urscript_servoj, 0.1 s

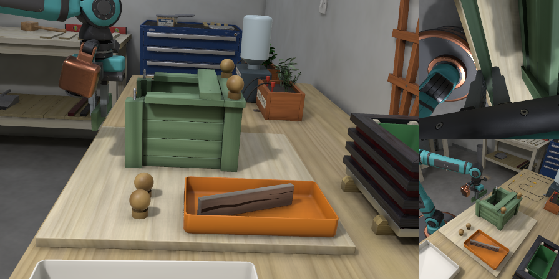R joints -27 -20 117 0 83 120, 413 176 118, 0 0 -100, 100 -6 0, 11. Camera 542 -795 396, 12 94 -33, 99 -10 6
servoj([-0.4650, -0.3429, 2.0381, -0.0010, 1.4455, 2.0960])
rq_move(230)

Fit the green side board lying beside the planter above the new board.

servoj([-0.4641, -0.3391, 1.9049, 0.0006, 1.5766, 2.0947])
rq_move(255)
